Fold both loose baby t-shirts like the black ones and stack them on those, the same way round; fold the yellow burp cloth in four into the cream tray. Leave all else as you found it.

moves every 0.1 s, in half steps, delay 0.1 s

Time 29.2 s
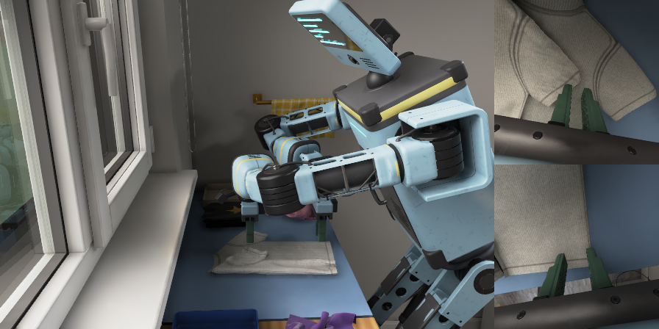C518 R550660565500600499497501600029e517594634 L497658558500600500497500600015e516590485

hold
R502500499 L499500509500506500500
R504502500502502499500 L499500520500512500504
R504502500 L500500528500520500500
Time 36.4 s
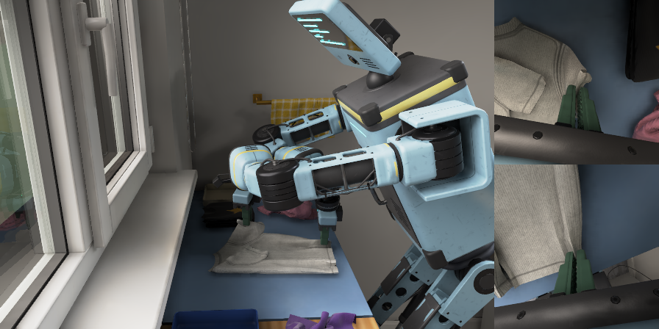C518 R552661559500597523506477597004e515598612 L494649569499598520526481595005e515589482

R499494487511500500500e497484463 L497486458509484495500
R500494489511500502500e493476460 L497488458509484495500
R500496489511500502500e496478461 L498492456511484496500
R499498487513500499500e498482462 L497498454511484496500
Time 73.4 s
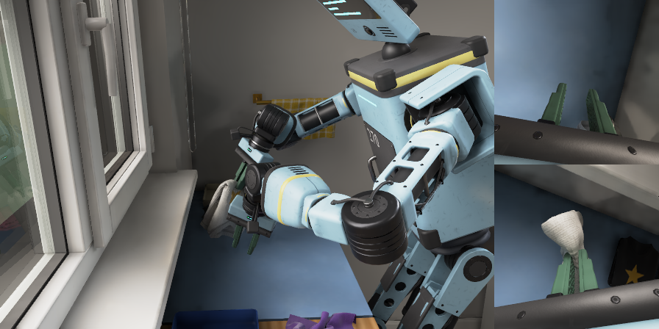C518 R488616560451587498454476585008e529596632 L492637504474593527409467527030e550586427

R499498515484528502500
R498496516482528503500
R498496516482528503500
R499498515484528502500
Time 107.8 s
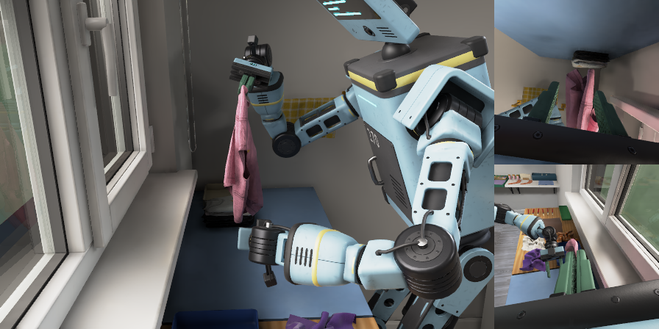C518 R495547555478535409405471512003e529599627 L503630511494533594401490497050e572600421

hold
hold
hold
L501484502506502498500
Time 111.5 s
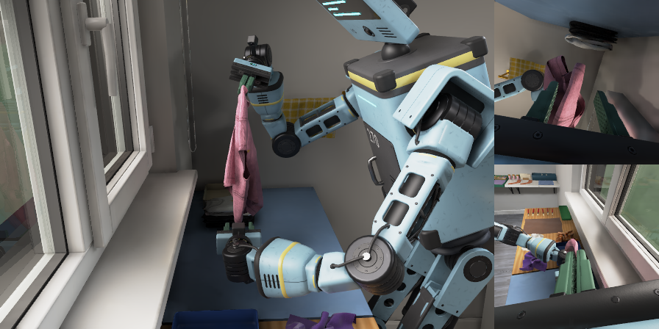C518 R495547555478535409405471512003e529599627 L489637541497506600400500497052e556617450

L497506561498500501497
L497504561
L499500560
L500500549
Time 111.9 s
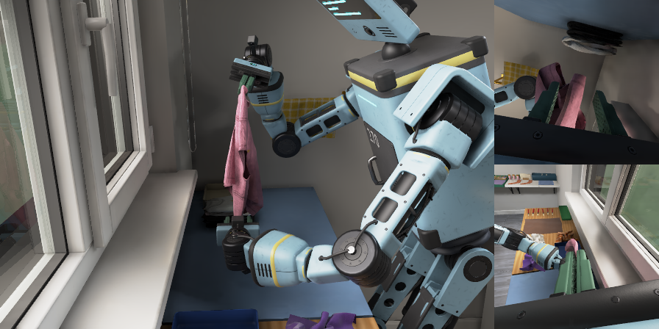C518 R495547555478535409405471512003e529599627 L489638554497507600400500497049e553618458

L498500535
L500502517
hold
L500500500
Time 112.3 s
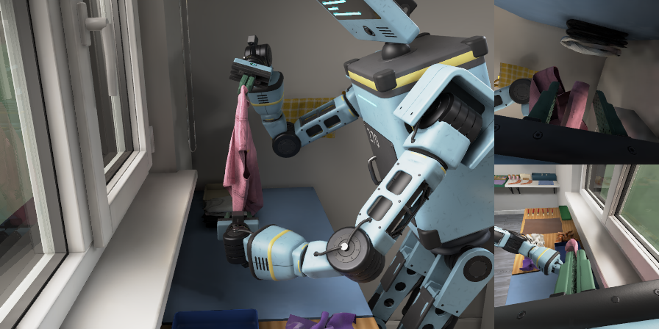C518 R495547555478535409405471512003e529599627 L489639559497507600400500497049e552618461

hold
hold
hold
hold
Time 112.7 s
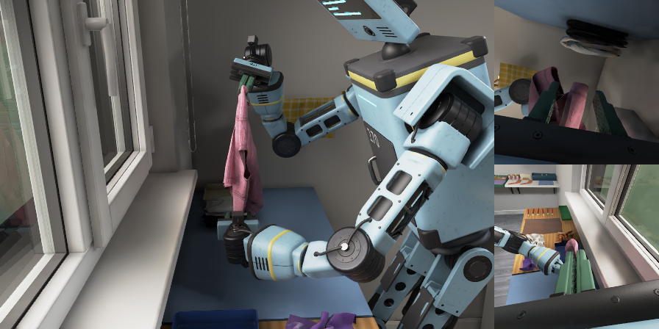C518 R495547555478535409405471512003e529599627 L489638559497507600400500497049e552618461

hold
hold
hold
hold
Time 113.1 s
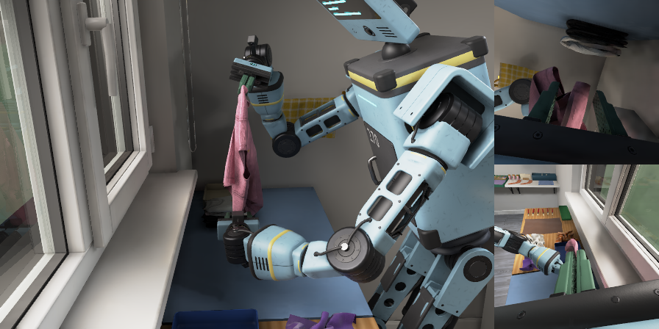C518 R495547555478535409405471512003e529599627 L489638559497507600400500497049e552618461

hold
hold
hold
hold
L500500500500500500484
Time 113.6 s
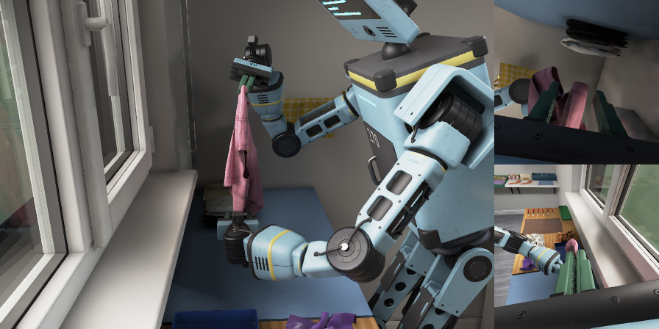C518 R495547555478535409405471512003e529599627 L489638559497507600400500497049e552618461

L501500504
L500500506500500500474
L500500506
L500500504
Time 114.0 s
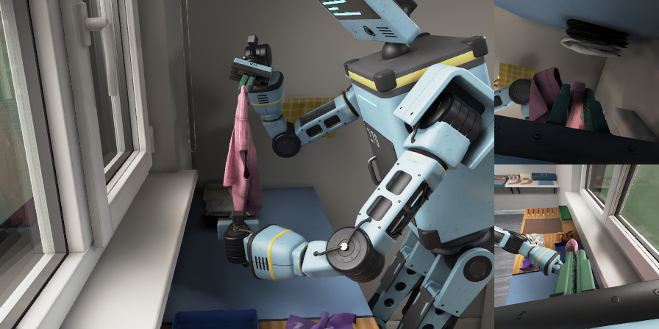C518 R495547555478535409405471512003e529599627 L489638560497507600400500497017e551618462

hold
hold
L500500500500500500492
L500500500500500500492
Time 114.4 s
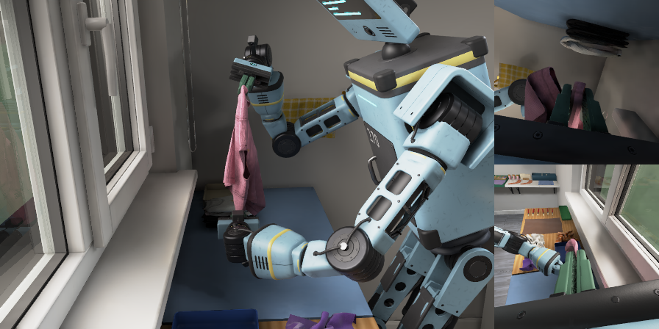C518 R495547555478535409405471512003e529599627 L489638560497507600400500497008e551618462

L500500500500500500495
hold
hold
hold
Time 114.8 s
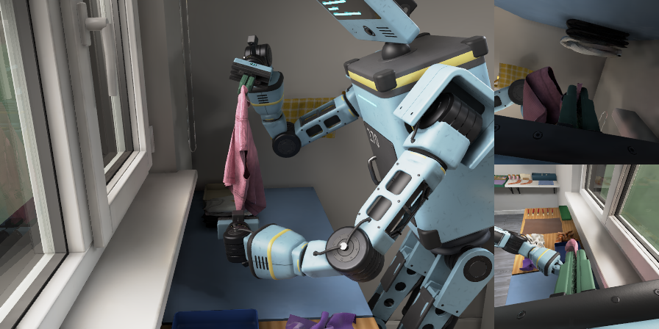C518 R495547555478535409405471512003e529599627 L489638560497507600400500497003e551618462

hold
hold
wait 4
R489500504 L514496491497500499500
R478502510502500499500 L530494478491500499500
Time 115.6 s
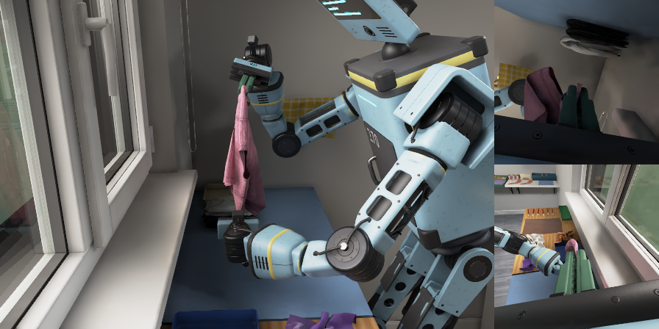C518 R494547555478535409405471512003e529599627 L490638560497508600400500497003e552618461

R468506517505500496500 L546490463487502501500
R461508521505500496500 L558486455485504499500
R458510525505500496500 L558482450482502498500
R460512524507500495500 L554480450482502498500
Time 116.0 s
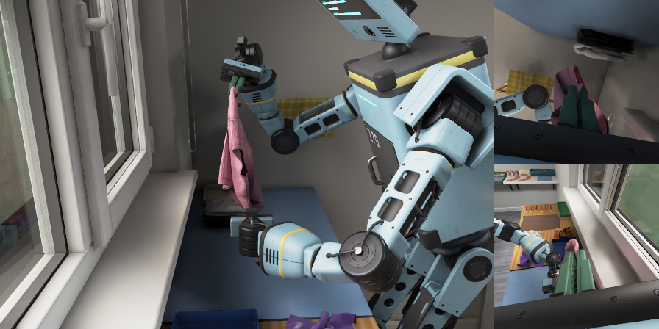C518 R486549559480538410404474511003e528596629 L501635550498520598400501498003e557613444

R466516524507502495500 L547478448483504500500
R471518524505502496500 L538478449481504501500
R478518526504500494500 L529476448480502499500
R484518525504500494500 L522474447482502498500
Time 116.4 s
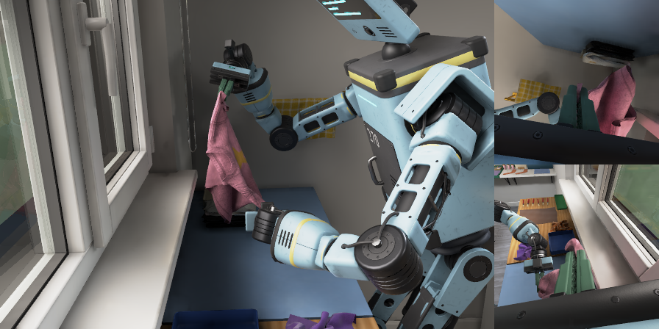C518 R479553565481543412403477510003e528594632 L510630539499533594400501499003e559602429

R490520525507500495500 L514472446482504498500
R495524526509500495500 L505470445482504498500
R498526529509500496500 L499468442482502498500
R501530530509498496500 L497466441482500498500e506444466
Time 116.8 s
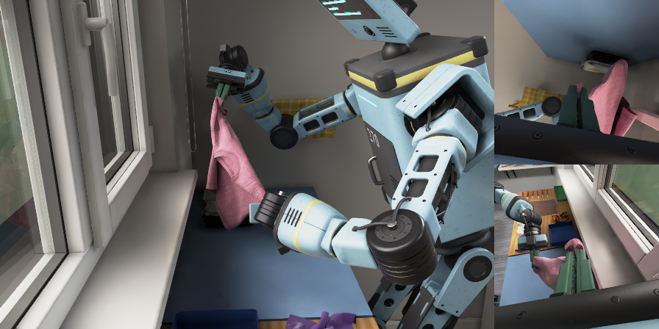C518 R478558570482548414402480509003e529594635 L512623527501546589400502500003e561591421

R502534529509498496500 L494462440481500496500
R501538530509500496500 L492460439481500496500
R502538529509498496500 L488456440481500496500
R503540525509498496500e517502534 L488456445481500496500
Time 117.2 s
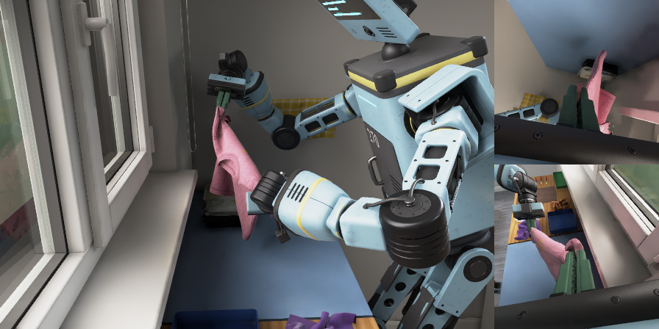C518 R478566577485555418402482507003e531596640 L510614513502558582400504499003e563579414

R503540520509500496500e517500534 L485456450481500496500
R505538518509498496500 L484456457482502498500
R507536512511496496500 L479456461481500501500
R510538509515496494500e508496521 L473456463482500503500
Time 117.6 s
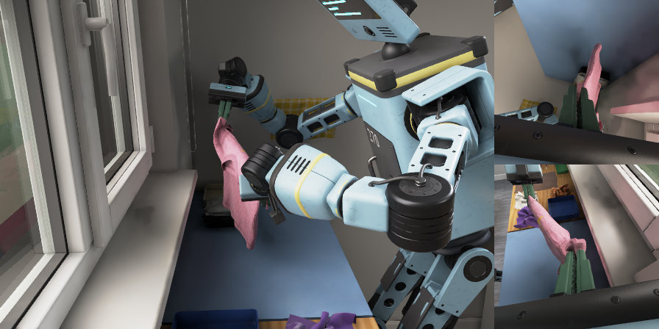C518 R479574581488561422401485504003e535597645 L506604503503569573400506499003e562572413

R516538509515496494500e512490532 L466456466484500504500
R521536509513496495500e514496527 L458454469484498504500
R526536507513496495500 L453452473482498505500
R527536505515496494500 L450454476482500505500
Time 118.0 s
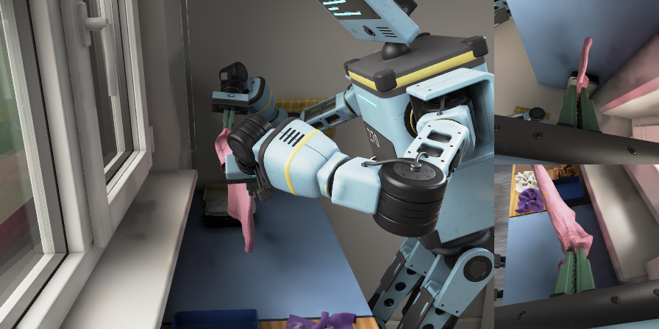C518 R484583582492569428401489500003e537596650 L498594496500577563400502497003e557566415

R521530505511496496500e509500514 L457462482486500503500
R516520502507496497500e508496516 L466472489491498504500
R509512501e504496511 L483486496
L495496498498500501500
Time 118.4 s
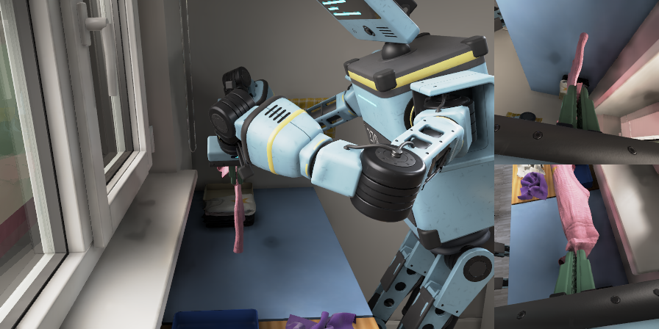C518 R487588582496574432400491497003e539596653 L490588494498582558400500496003e551563419

hold
hold
hold
hold
